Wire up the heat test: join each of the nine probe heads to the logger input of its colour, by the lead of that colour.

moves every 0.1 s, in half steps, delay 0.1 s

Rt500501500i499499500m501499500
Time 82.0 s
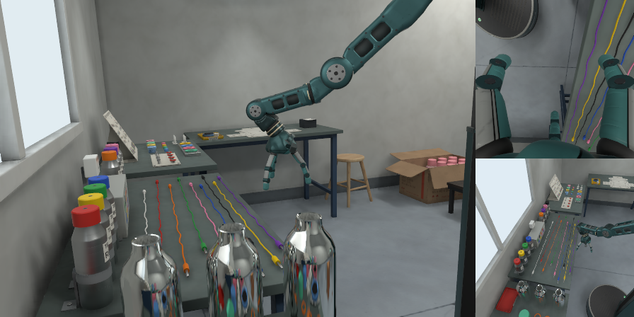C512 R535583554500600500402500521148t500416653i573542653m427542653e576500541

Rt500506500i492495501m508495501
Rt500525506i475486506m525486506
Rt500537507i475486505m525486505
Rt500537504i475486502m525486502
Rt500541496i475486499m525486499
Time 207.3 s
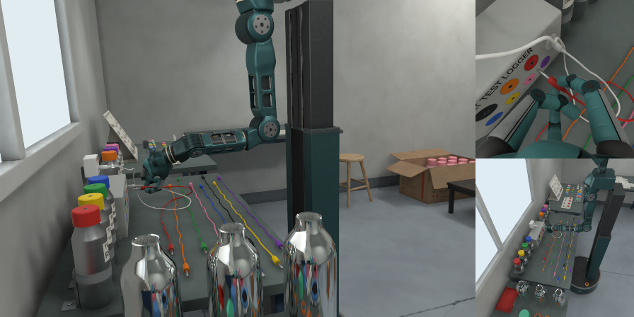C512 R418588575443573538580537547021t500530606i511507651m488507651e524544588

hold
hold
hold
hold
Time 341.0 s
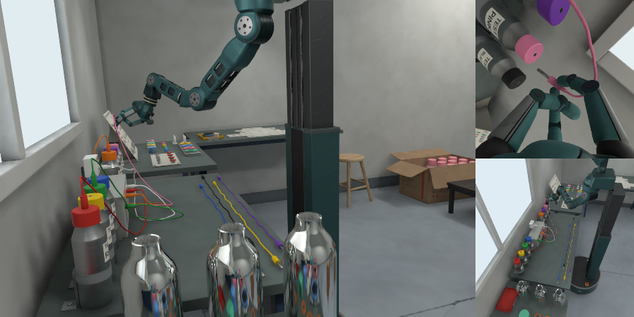C512 R373542653413545479457411485022t500530607i512507652m488507652e466514624

R489514494496502499500
hold
hold
R500500500
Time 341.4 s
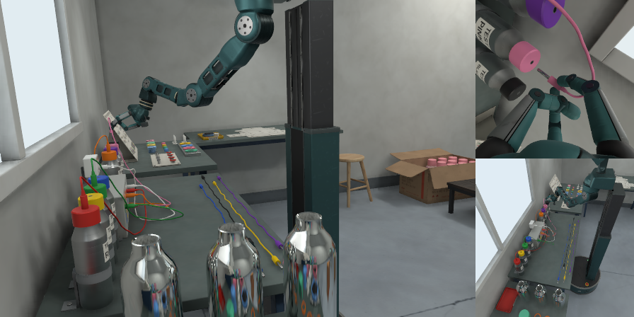C512 R371544652414545478456411489021t500530607i512507652m488507652e465513625

hold
hold
hold
R498510498498498500500
R497520495
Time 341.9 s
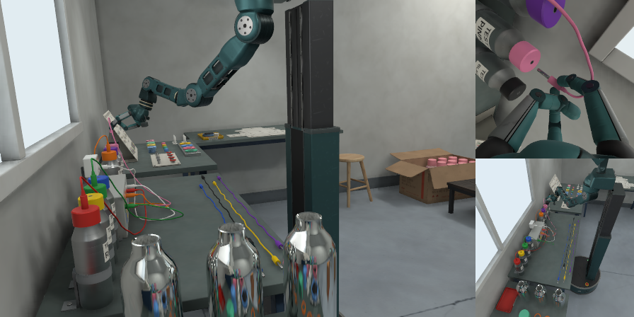C512 R370545652414545478456411489022t500530607i512507652m488507652e465513625

R497520497
R498516498
R500512500
R500512500
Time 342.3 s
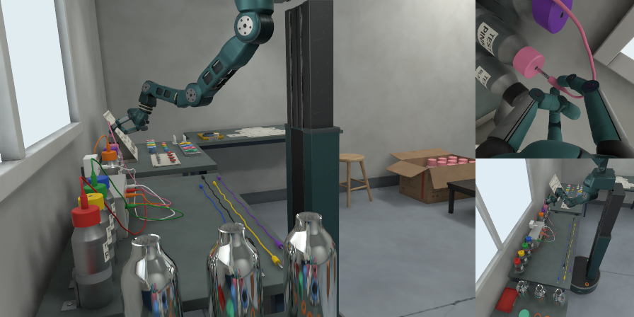C512 R370549652414545477456411489022t500530607i512507652m488507652e465513624

R502512500
R502510500
R502508500
hold
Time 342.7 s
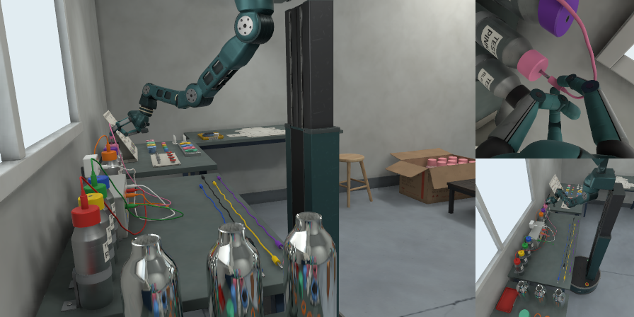C512 R370551652414545477456411489022t500530607i512507652m488507652e465513624

hold
hold
R500502500
R500506500
R500510498
